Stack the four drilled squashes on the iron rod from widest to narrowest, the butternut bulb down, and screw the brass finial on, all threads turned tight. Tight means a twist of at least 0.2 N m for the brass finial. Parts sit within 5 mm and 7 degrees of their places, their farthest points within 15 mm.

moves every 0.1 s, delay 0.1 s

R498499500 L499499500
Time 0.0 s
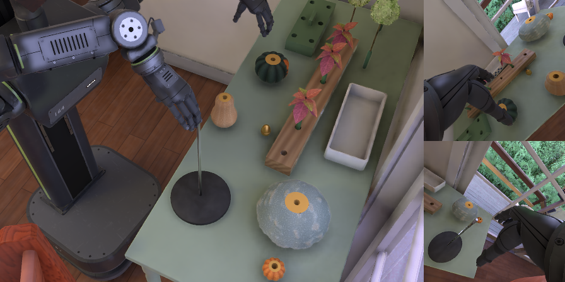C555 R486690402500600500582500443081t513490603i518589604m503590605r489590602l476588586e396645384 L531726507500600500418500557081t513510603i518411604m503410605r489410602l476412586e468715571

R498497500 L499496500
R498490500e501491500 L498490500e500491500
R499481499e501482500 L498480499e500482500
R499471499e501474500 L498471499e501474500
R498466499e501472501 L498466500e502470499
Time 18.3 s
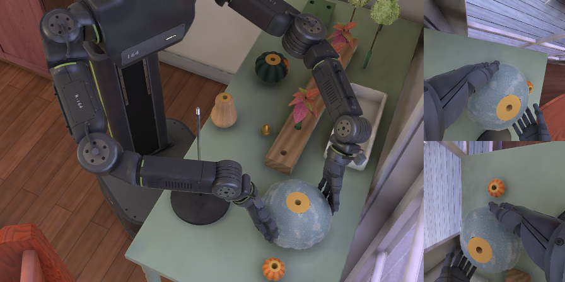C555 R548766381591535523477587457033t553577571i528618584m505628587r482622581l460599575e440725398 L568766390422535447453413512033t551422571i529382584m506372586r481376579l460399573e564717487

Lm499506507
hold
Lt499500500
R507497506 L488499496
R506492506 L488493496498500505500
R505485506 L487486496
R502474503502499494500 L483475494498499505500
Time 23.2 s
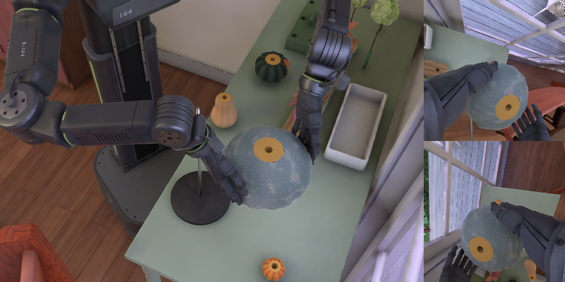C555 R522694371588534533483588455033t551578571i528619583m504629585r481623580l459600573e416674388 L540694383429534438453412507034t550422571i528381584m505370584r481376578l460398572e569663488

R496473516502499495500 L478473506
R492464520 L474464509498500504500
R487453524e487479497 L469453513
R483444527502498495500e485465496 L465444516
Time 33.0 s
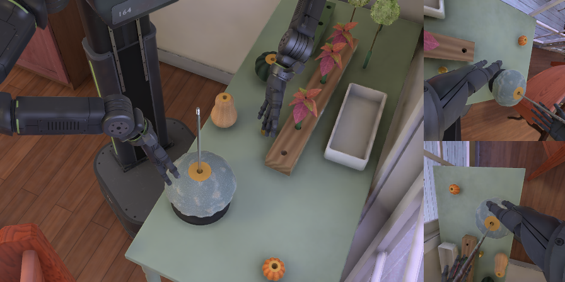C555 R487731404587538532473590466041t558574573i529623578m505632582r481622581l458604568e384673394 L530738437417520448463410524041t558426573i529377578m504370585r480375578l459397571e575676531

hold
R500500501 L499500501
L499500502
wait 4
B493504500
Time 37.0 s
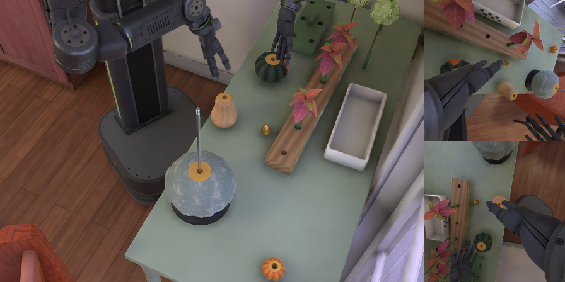C555 R523729491582545535466588466041t558574573i529623578m505632582r481622581l458604568e436682441 L550741508426524437459410514041t558426573i529377578m504370585r480375578l459397571e568667602

R539529547496496495500 L524506535502494498500
R538533545495496493500 L521510534503495497500
R537537543495496492500 L515516530505496496500
R535539541494496492500 L508520525506498496500
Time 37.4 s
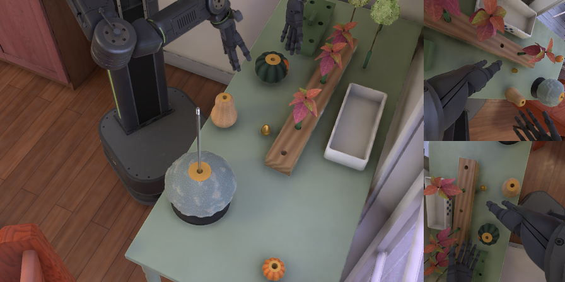C555 R537739505583542537473588460041t558574573i529623578m505632582r481622581l458604568e451691452 L558744519431528433455411509041t558426573i529377578m504370585r480375578l459397571e565664608

R531538537495496492500e520538545 L502521518506499496500
R526535532495496493500e510542545 L498519512505500496500
R519528524496497495500e503537538 L497515508504500497500
R512520516497498496500e501526529 L496510504503500497500
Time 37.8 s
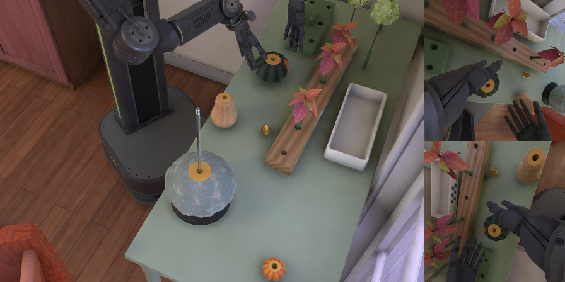C555 R548750516584538538482587454041t558574573i529623578m505632582r481622581l458604568e457703466 L558751524433534434452412504041t558426573i529377578m504370585r480375578l459397571e565664608

R506512509e500515517
L497502501
hold
hold
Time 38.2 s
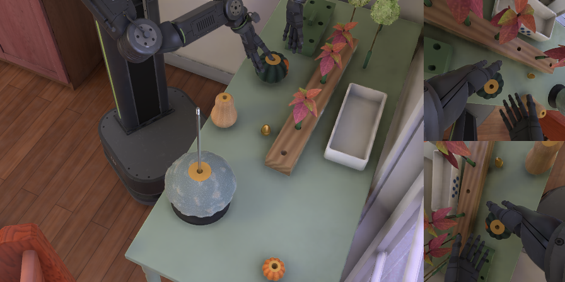C555 R550753519585536538484587453041t558574573i529623578m505632582r481622581l458604568e457707470 L558753524434536435450413502041t558426573i529377578m504370585r480375578l459397571e565665607

hold
L499499500
hold
R498499499
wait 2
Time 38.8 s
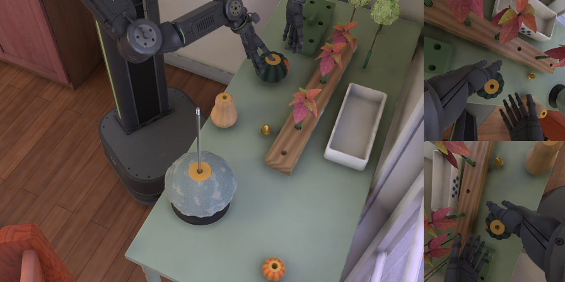C555 R550753518585536538484587453041t558574573i529623578m505632582r481622581l458604568e457707470 L558753524434536435450413502041t558426573i529377578m504370585r480375578l459397571e565665607

hold
hold
R499505500 L498505500
R500511500e496510508 L497511499
R500520500e493517514 L497521498
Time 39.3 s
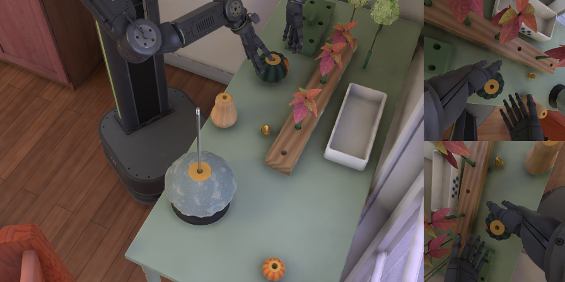C555 R550754518585536538484587453041t558574573i529623578m505632582r481622581l458604568e457708471 L558754524434536435450413502041t558426573i529377578m504370585r480375578l459397571e566665607

R500527500e490522519 L496527498
R500531500e490522522 L497531497
R500531500e492518520 L496531498
R500526500 L497526498
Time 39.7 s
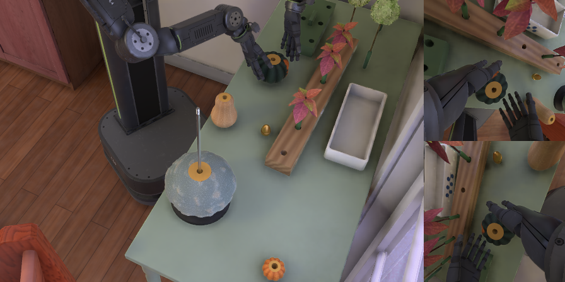C555 R550765518585536539484587453041t558574573i529623578m505632582r481622581l458604568e454714477 L557765523433536435451413503041t558426573i529377578m504370585r480375578l459397571e567671601

R499519500 L497519499
R499511501 L498511499
hold
hold
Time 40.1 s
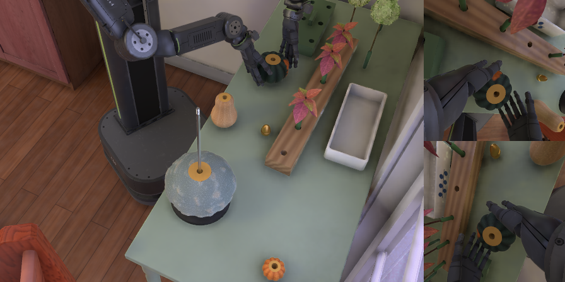C555 R551769518585536539484587453041t558574573i529623578m505632582r481622581l458604568e453716480 L557769523433536435450413502041t558426573i529377578m504370585r480375578l459397571e568674599

hold
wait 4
L498498499
hold
hold
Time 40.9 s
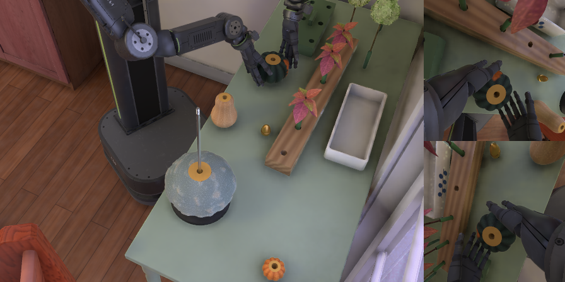C555 R551769518585536538484587453041t558574573i529623578m505632582r481622581l458604568e453716480 L557769523434536435450413502041t558426573i529377578m504370585r480375578l459397571e568674599

hold
L499499500
hold
Ri500498503m500498503r499500500l501498503 Li500502502m501500500r500502503l500501500
R501501502i500496505m500496505r500498502l501497504 L496502499i500504504m500502502r501504505l500502502
R503503504 L494504497l500501501
R505503506r500498502 L492504495i499505506
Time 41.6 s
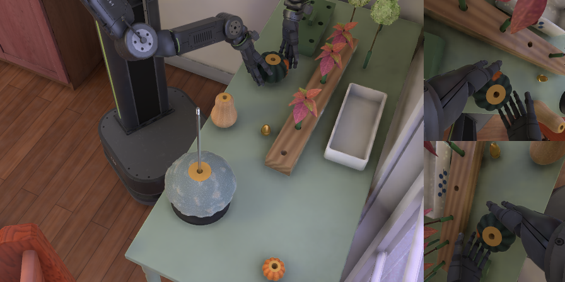C555 R551769519585536538484587453038t558574573i529620582m505629586r481620583l459602572e454716480 L556769522434536435450413502037t558426573i529381582m505373589r481379583l460401575e568675598

R507502506i499496504m500497503r501496504l501498503 L491502494i499506507m500495494r500503504l500500499
R507500507i499496504m500496504r501496505l501497503 L490500494m500495494r500504504
R507499506i499496504m500500499r500500501 L490499494i499504503
R505499506i499495505r499500500l500498502 Li500499499m500498498r500499499l500499499
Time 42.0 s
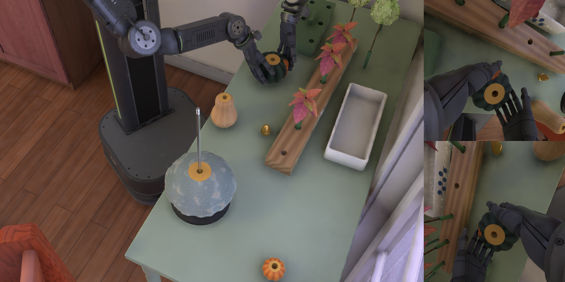C555 R553770520584538538483586452035t558574573i528615586m505627587r482622581l460599575e456716483 L555770521434537435450414502037t558426573i528386588m505369583r481379582l460402576e568675597

Ri499495504r499502497l499500500 L492498495m500501500l499496496
Ri500500501m500498503l500499500 L493498496t499499499i500501501m500502502r500503503l500498497
Rt499500500m500496505r500499501l501499501 Lt497497499i499504503m499504504r500506507l500499499
Rt498501500i500497502m500495506r500497504 Lt496497499m499504505
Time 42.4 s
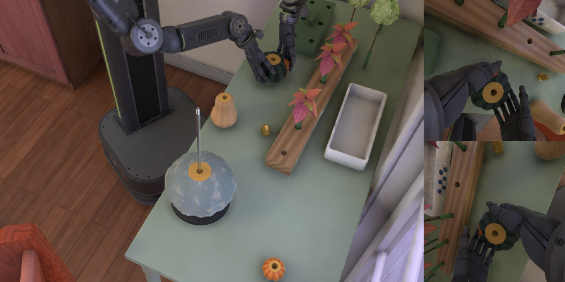C555 R554770521584538538483586452036t558574573i528616587m505629586r481625578l460599574e457715484 L554770521434538435449414502036t556425572i528385587m506369583r481378581l460400574e569675596

Rt498502499i499495504m500493507r500496505l501498503 Lt496497499
Rt496503499i499496503 Lt498499499
R502498503l501497502 Lt498499499
Lt498499499
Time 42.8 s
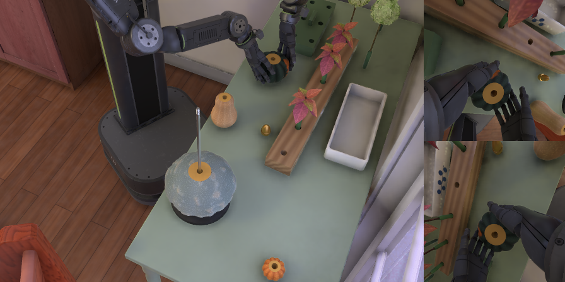C555 R553770520584539538482586451030t555576572i528613590m505626589r481622581l460598576e457715483 L555770521434538435449414501033t553423571i528386587m505369584r481378582l460400574e569675597

Rt498501499i498499501 Lt498499499
Rt498501499m499497503l501499501 Lt498499499
R502493504t498501499 L491493495
R502486503t498501499m500497503r501498502l501499502 L491486494
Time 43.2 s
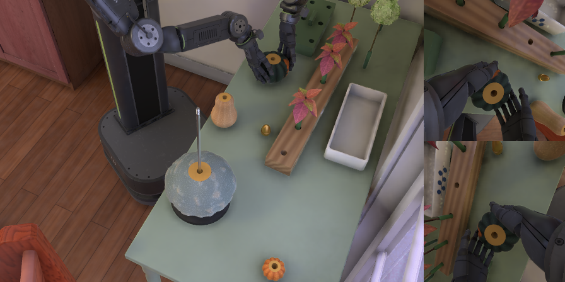C555 R553770520584539538482586451028t551578571i527612590m505625589r481622581l460598576e457715483 L555770521434538435449414501032t550421570i528386587m505369584r481378582l460399574e569675597

R501475500i499499500 L490475491499501502500
R499466496m500497503 L488466487m499502502r501504505
R494460486 L483461476
R489458474 L478458465e504490495
